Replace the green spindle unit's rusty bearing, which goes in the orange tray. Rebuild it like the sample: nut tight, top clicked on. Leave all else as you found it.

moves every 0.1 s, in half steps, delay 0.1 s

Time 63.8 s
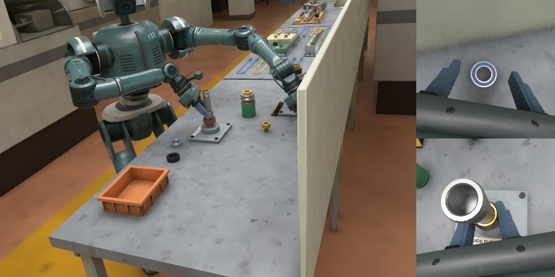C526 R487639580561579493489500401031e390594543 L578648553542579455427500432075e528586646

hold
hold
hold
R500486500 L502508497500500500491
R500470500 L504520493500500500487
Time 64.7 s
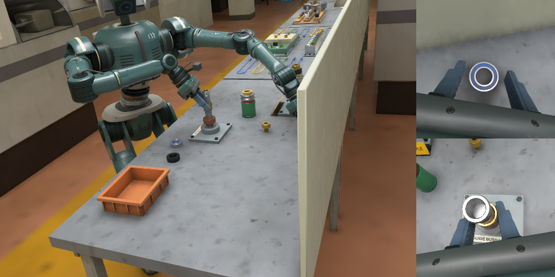C526 R487629580561579493489500401031e390588543 L579654551542579455427500432062e527591643

R500410500 L500508500500500500460
R498418495503500499500 L500506500500500500460
R494436467 L500500500500500500490
R484466436500502500500 L500498500500500500490
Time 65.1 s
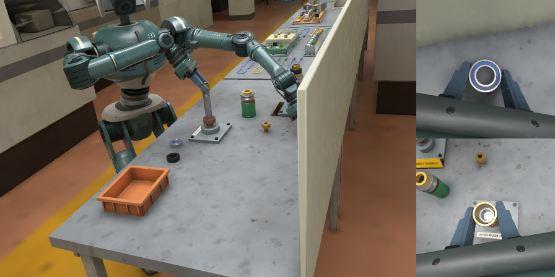C526 R486611579561579493488500401031e390578543 L579657551542579455427500432046e526592642

R478508416500504500500 L500486500500500500490
R477544416500504500500 L496468502500502500500
R478566421500506500500 L481442510500512500500
R481574425498506499500 L463424520499524502500
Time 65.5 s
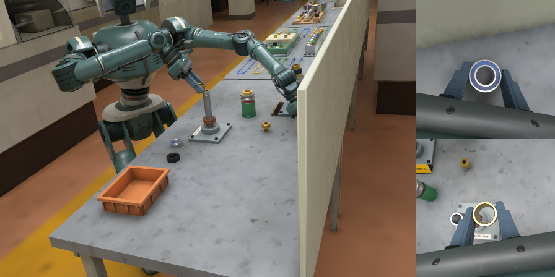C526 R483610564561579492487500401031e381580540 L579654552542579455426500432046e527590643

R483580433498504499500 L450416527499532502500
R482586439500504500500 L441420531500536500500
R483592445499506502500 L438424532500540500500
R486594455 L438428532499540502500
